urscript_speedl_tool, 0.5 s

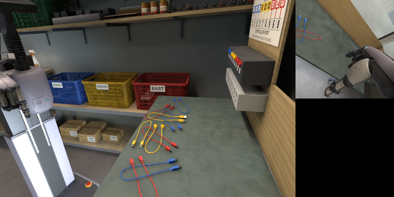R -354 175 394, 0 100 0, 87 0 -49, 60, tips 13 -11 103, 13 88 104, 5 37 65, -8 34 61. Base. Camera 521, -3 39 92, 100 7 0

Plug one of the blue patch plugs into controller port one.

speedl(in_tool([0.016, 0.023, 0.022, 0.00, 0.00, 0.00]), a=5)
rq_move(124)
set_thumb([0.000, 0.027, 0.002])
set_index([-0.001, -0.030, 0.003])
set_middle([0.000, 0.000, 0.000])
set_ring([0.000, 0.000, 0.000])
set_base([0.000, 0.000, 0.000])
